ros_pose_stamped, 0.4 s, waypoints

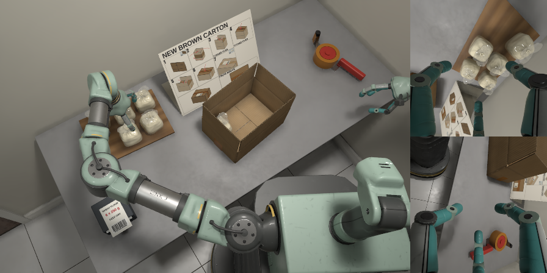R 518 -321 210, 11 63 -77, 92 22 32, 66, tips 0 -41 147, 36 21 147, -35 20 146. L 492 575 217, 12 -4 -99, 3 100 -3, 109, tips 0 62 147, 54 -31 147, -54 -31 147. Base. Camera -61 309 1252, 40 -2 -92, -4 -100 0
right_pose: {position: {x: 0.5178, y: -0.3211, z: 0.2103}, orientation: {x: -0.541, y: -0.769, z: -0.310, w: 0.144}}
right_gripper: {position: 0.0663}
right_thumb: {thumb_x: 0.0000, thumb_y: -0.0413, thumb_z: 0.1466}
right_index: {index_x: 0.0359, index_y: 0.0209, index_z: 0.1465}
right_middle: {middle_x: -0.0353, middle_y: 0.0202, middle_z: 0.1463}
left_pose: {position: {x: 0.4924, y: 0.5748, z: 0.2169}, orientation: {x: 0.014, y: 0.998, z: -0.018, w: 0.063}}
left_gripper: {position: 0.1086}
left_thumb: {thumb_x: 0.0000, thumb_y: 0.0625, thumb_z: 0.1468}
left_index: {index_x: 0.0543, index_y: -0.0308, index_z: 0.1468}
left_middle: {middle_x: -0.0537, middle_y: -0.0312, middle_z: 0.1466}
base: {forward: 0.0000, left: 0.0000, turn_left: 0.000}

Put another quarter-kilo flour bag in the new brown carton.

right_pose: {position: {x: 0.5178, y: -0.3211, z: 0.2103}, orientation: {x: -0.541, y: -0.768, z: -0.310, w: 0.145}}
right_gripper: {position: 0.0667}
right_thumb: {thumb_x: 0.0000, thumb_y: -0.0410, thumb_z: 0.1467}
right_index: {index_x: 0.0362, index_y: 0.0205, index_z: 0.1464}
right_middle: {middle_x: -0.0354, middle_y: 0.0203, middle_z: 0.1462}
left_pose: {position: {x: 0.4914, y: 0.5961, z: 0.2055}, orientation: {x: -0.111, y: 0.992, z: -0.027, w: 0.062}}
left_gripper: {position: 0.1090}
left_thumb: {thumb_x: 0.0000, thumb_y: 0.0628, thumb_z: 0.1468}
left_index: {index_x: 0.0547, index_y: -0.0309, index_z: 0.1467}
left_middle: {middle_x: -0.0539, middle_y: -0.0308, middle_z: 0.1464}
base: {forward: 0.0000, left: -0.0002, turn_left: 0.000}
